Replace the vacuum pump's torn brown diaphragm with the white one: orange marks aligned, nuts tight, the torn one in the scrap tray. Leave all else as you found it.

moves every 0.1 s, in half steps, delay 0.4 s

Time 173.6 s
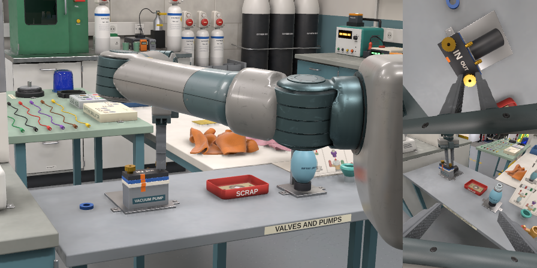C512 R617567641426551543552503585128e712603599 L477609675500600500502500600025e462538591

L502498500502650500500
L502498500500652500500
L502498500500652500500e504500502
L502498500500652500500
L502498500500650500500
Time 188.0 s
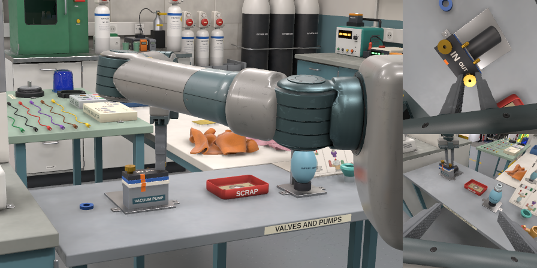C512 R618567641426551543552503585128e712603599 L477609675500600500513500599025e462538591

L502498500500650500500
L502498500500652500500
L502498500500652500500
L502498500500652500500
L502498500500650500500
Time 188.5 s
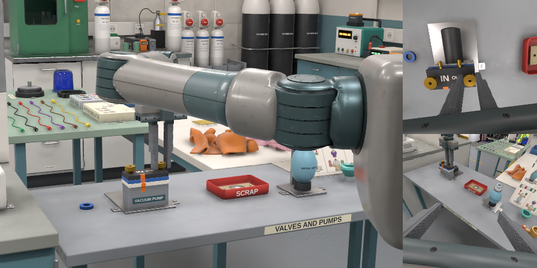C512 R617567641426551543552503585128e712603599 L477609675500600500592500539025e462538591

L502498500500650500500e506498508
L502498500500650500500
L502498498500650500500
L502498498500650500500
L502498498500650500500
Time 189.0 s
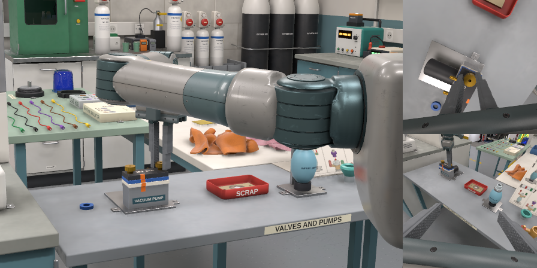C512 R617567641426551543552503585128e712603599 L477609675500600500580500440025e462539591

L502498498500652500500
L502498498500652500500
L502498498500650500500
L502498498500650500500e506496506
L502498498500642500500
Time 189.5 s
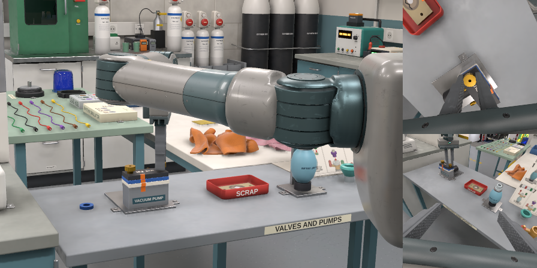C512 R617567641426551543552503585128e712603599 L476609675500600500488500401025e462539591

L502498498500604500500
L502498498500560500500
hold
hold
hold
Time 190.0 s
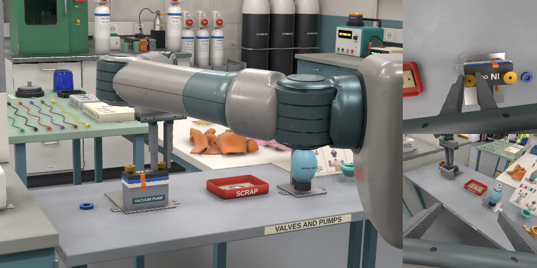C512 R618567641426551543552503585128e712603599 L477609675500600500413500451025e462539591

hold
L502498498500500500513
hold
hold
hold
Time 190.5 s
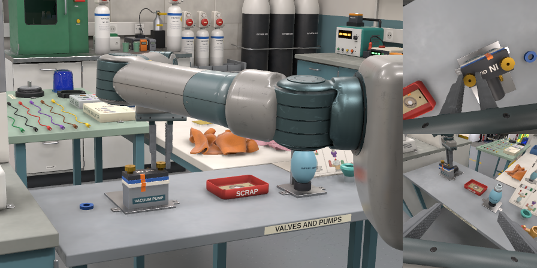C512 R618567641426551543552503585128e712603599 L477609675500600500401500485025e462539591

L502496498500474500500
L502496498500430500500
L502496498500388500500
L502496498500364500500
L502496498500354500500
L502498498500352500500
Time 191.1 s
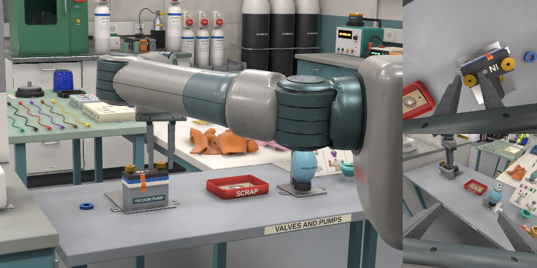C512 R617567641426551543552503585128e712603599 L477610675500600500401500485038e462539591

L502498498500350500500e504498504
L502498498500350500500
L502496498500350500500
L502496496500350502500
L502496498500350502500
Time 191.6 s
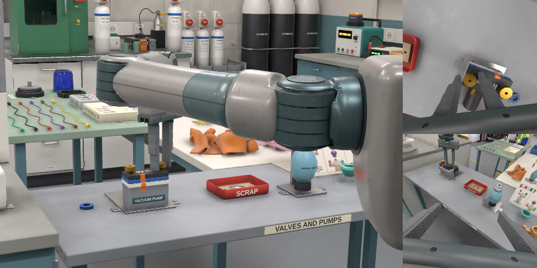C512 R617567641426551543552503585128e712603599 L477610675500600500450500413038e462540591

L502496498500350500500e504498504
L502498498502348500500
L502498498502348500500
L502498496500350500500
L502496498500350500500e506494506
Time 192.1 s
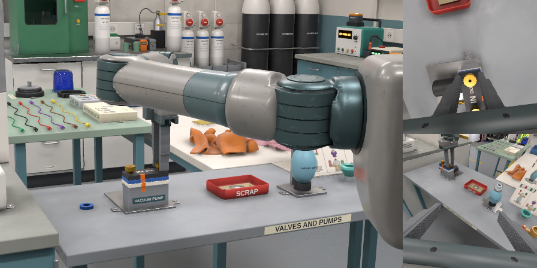C512 R617567641426551543552503585128e712603599 L477610675500600500550500413038e462539591

L502496498500350500500
L502496498500350500500
L502496498500350500500
L502496498500350500500
L502496498500350500500
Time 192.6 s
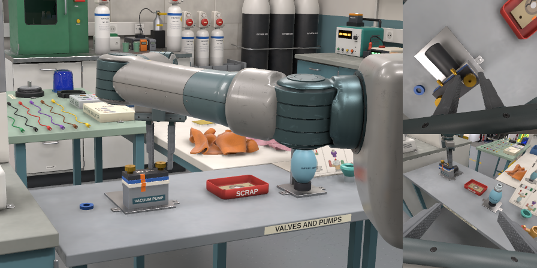C512 R617567641426551543552503585128e712603599 L477610675500600500600500500038e462539591

L502498498500350500500
L502498498500350500500e504496504
L502498498500348500500
L502496498500348500500
L502496498500350500500
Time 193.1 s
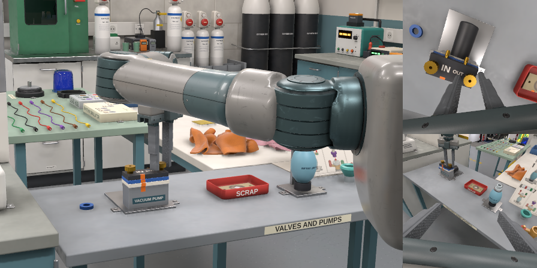C512 R617567641426551543552503585128e712603599 L477609675500600500550500586038e462538591

L502498498500374500500
L502498498500420500500
hold
hold
L502496498500496500462
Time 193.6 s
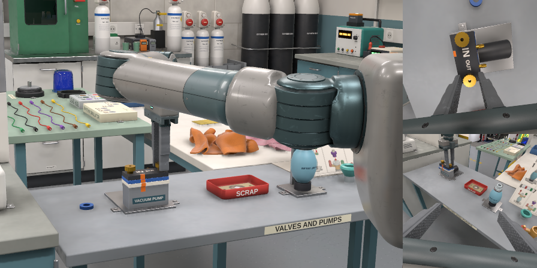C512 R617567641426551543552503585128e712603599 L477609675500600500450500587038e462538591

hold
hold
hold
L502496498500524502500
L502496498500566502500e506494506
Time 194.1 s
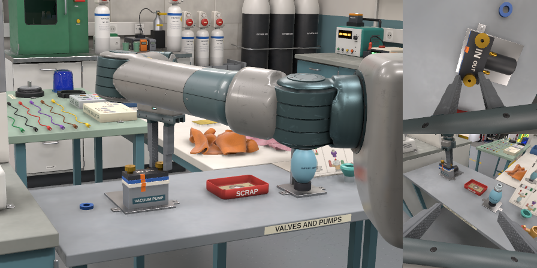C512 R617567641426551543552503585128e712603599 L477610675500600500423500564037e462538591

L502496498500606502500
L502496498500628502500
L502496498500638502500
L502496498500640500500
L502496498500642500500
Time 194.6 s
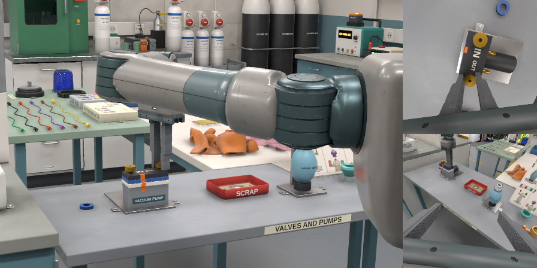C512 R617567641426551543552503585128e712603599 L477610675500600500431500572025e462538591

L502496498500642500500
L502496498500642500500
L502496498502642500500e504498508
L502496498502642500500
L502496498500642500500
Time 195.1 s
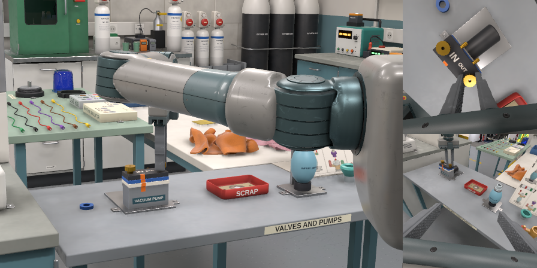C512 R617567641426551543552503585128e712603599 L477610675500600500517500599025e462538591

L502496500500642500500
L502496500500642500500
L502496500500642500500
L502496500500642500500
L502496498500642500500
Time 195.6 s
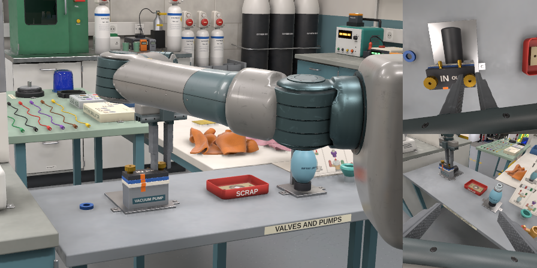C512 R617567641426551543552503585128e712603599 L477610675500600500587500549025e462538591

L502496498500642500500e504496504
L502496498500642500500
L502496498500642500500
L502496498500642500500
L502496498500642500500
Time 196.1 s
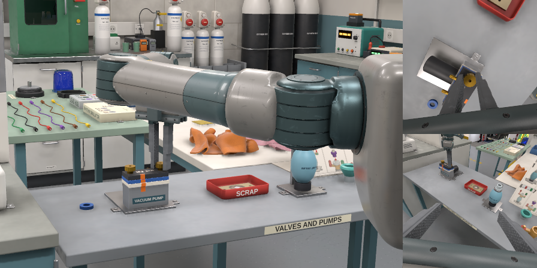C512 R617567641426551543552503585128e712603599 L477610675500600500584500446025e462539591

L502496498500642500500
L502496498500642500500
L502496498500644500500
L502496498500644500500e506496508
L502496498500622500500
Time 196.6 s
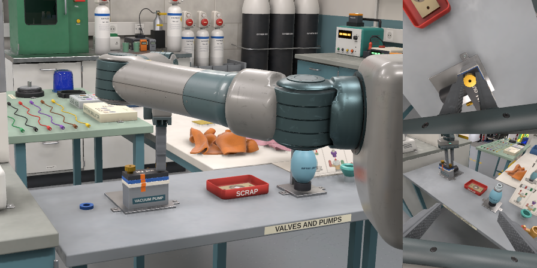C512 R617567641426551543552503585128e712603599 L477610675500600500501500400025e462539591

L502496498500582500500
hold
hold
hold
hold
